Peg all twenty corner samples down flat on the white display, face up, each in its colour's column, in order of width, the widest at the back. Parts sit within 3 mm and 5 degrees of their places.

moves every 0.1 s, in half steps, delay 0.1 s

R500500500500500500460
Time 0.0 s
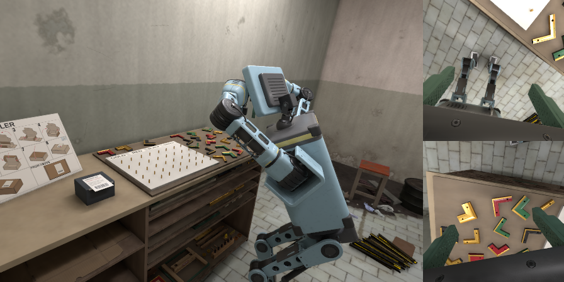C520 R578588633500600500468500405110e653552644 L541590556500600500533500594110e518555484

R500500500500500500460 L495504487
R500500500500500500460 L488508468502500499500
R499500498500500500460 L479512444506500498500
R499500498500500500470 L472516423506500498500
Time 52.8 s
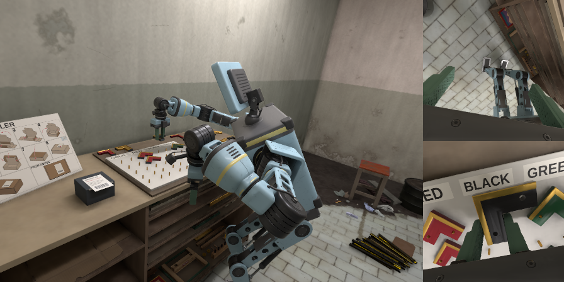C520 R436634605500600500568500574030e501595644 L495613440499597526501474597110e554595389

R523500464500538500500
R523500464500540500500
R525502463500540500500
R526504465500538500500
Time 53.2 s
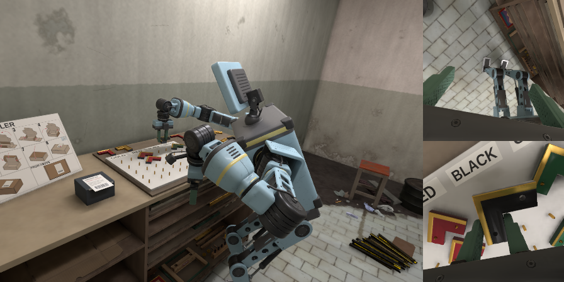C520 R442634597500600500586500551030e501596644 L495613440499597526501474597110e554595389

R526512465500540500500
R526518465499540498500
R524520466499538498500
R523518468500534500500
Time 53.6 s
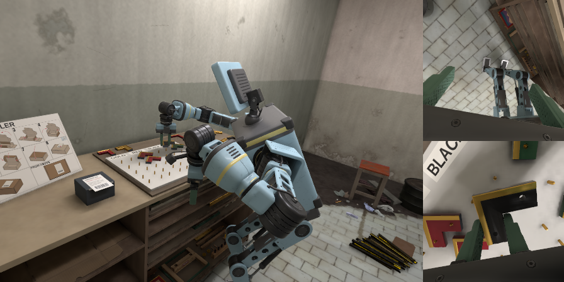C520 R447637590500600500597500524030e500597643 L495613440499597526501474597110e554595389

R516512475500526500500
R513506483500520500500
hold
R501500497
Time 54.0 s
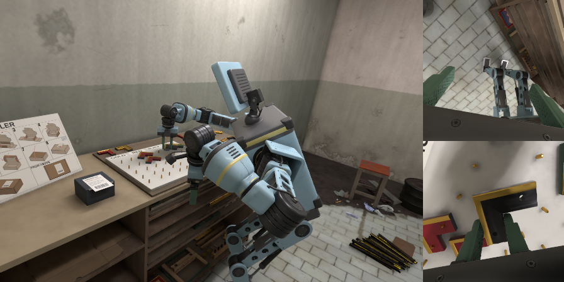C520 R451639585500600500600500506030e500599642 L495613440499597526501474597110e554595389

hold
hold
R499510498
R499520498
R497524499
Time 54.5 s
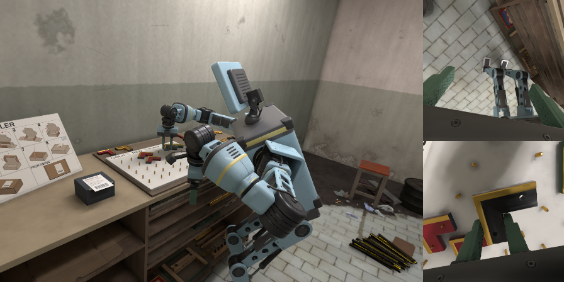C520 R450639585500600500600500506030e499599642 L495613440499597526501474597110e554595389

R498520501
R500516500
R500512500
R500514500
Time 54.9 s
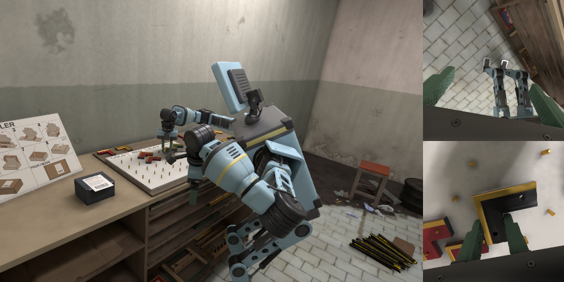C520 R450644584500600500600500506030e500601642 L495613440499597526501474597110e554595389

R500516500
R500518500
R500518500498502501500
R500524500
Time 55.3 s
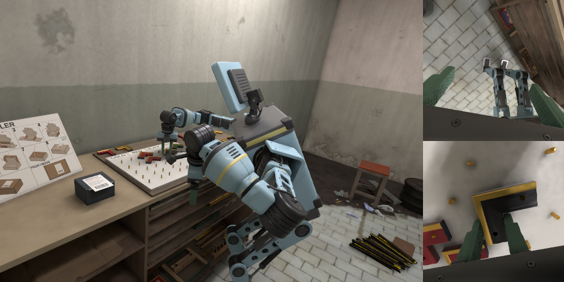C520 R450647584500600500600500506030e500603642 L495613440499597526501474597110e554595389

R500530500501500502510
R500524500501498502507
hold
hold
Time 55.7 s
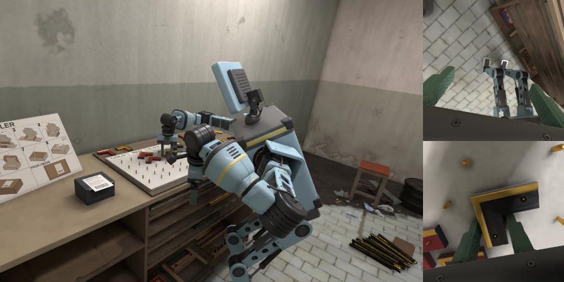C520 R450651584499600500600501506037e500605643 L495613440499597526501474597110e554595389

R500500500
R500474500
R499446504501500497500
R499456515
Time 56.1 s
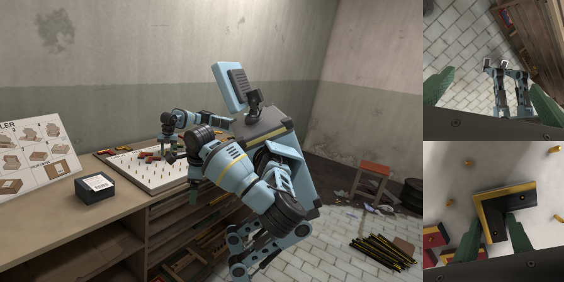C520 R450647585499600500600501506037e500604643 L495613440499597526501474597110e554595389

R499488526500500500500
R499516522
R499530509499500503500
R500536500499500504500
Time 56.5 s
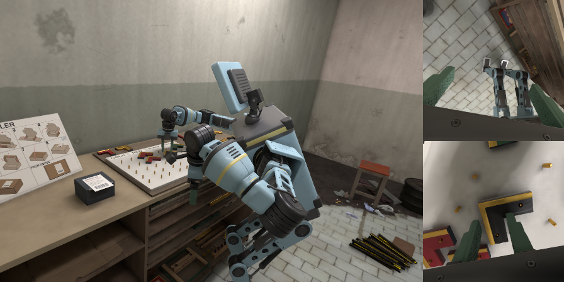C520 R450646589500600500600500506037e501602645 L495613440499597526501474597110e554595389

R499532498
R500532500
R498532501
hold
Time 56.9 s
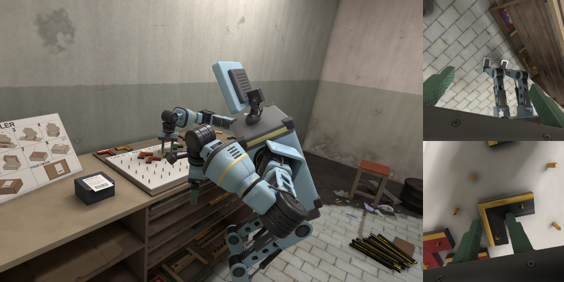C520 R450647588498600500600502506037e502604645 L496613440498597526501474597110e555595389

hold
R500500500e505492507
R503472508499502503500
R514452539499508504500
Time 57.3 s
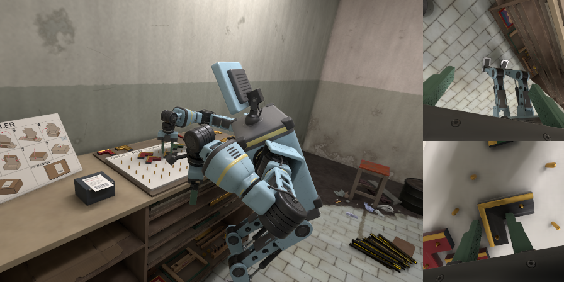C520 R450646589499600500600501506037e502603645 L495613440499597526501474597110e555595389

R533452573499514503495
R542470591498518501500
R543486599499520498500
R543496601501520497500
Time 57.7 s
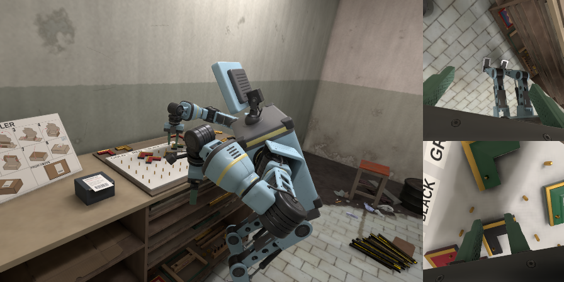C520 R457638605498600500600502495032e510600656 L495613440499597526501474597110e554595389

R543498599499520498500
R545500601499520498500
R545504601502520499500
R543510601502520499500e582496543
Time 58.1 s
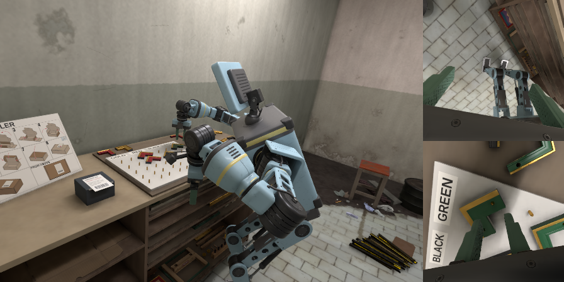C520 R467638626499600500598501480032e527600669 L495613440499597526501474597110e555595389

R542514598499520498500e581494536
R541514594499520498500
R539514590501518497500
R532508571502514499500
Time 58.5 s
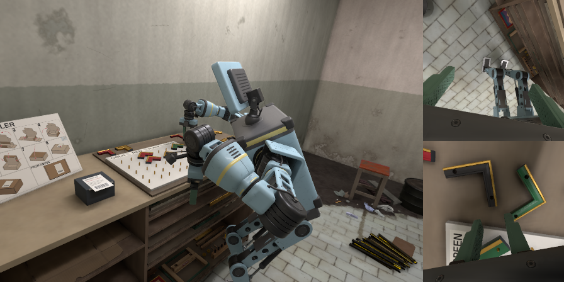C520 R476641647500600500594500465032e544600677 L495613440499597526501474597110e555595389

R522504547500508500500
R511502524500504500500
R503500508
hold
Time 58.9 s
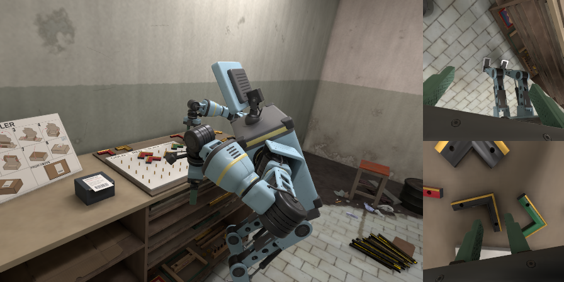C520 R480641656500600500592500460032e553600679 L495613440499597526501474597110e555595389

hold
R495514491
R493530486
R495544487
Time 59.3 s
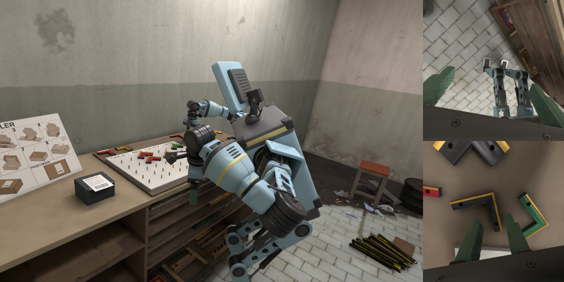C520 R479643655500600500592501460032e552600679 L495613440499597526501474597110e555595389

R498548494
R499542498
R500530500
R500516500
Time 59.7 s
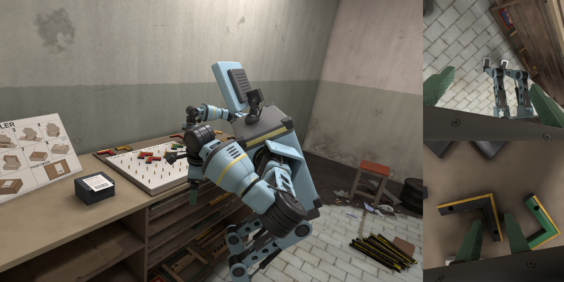C520 R479653654500600500592500460032e552601679 L495613440499597526501474597110e555595389

hold
hold
R500498500500500500468
hold
hold
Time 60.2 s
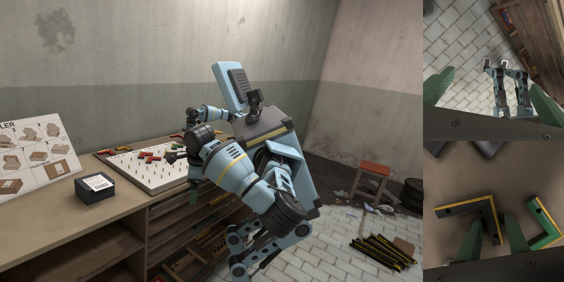C520 R479654654500600500592500460027e552602679 L495613440499597526501474597110e555595389

hold
R500496500
R500476500
R501452496500498500500
